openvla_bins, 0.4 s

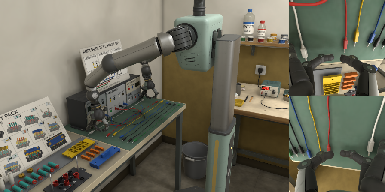R 59 22 2124, 20 94 26, -84 3 54, 14, tips 0 -16 129, 23 103 129, 0 15 131, -23 103 129. L -258 216 1640, 19 95 24, 83 -3 -55, 14, tips 0 17 129, 23 -103 129, 0 -15 131, -23 -103 129. Base. Camera 815, -3 -93 -36

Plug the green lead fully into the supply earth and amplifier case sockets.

129 139 130 128 128 128 28 128 128 128 128 128 128 128 128 128 128 128 128 128 141 130 130 127 127 28 128 128 128 128 128 128 128 128 128 128 128 128 128 128 128
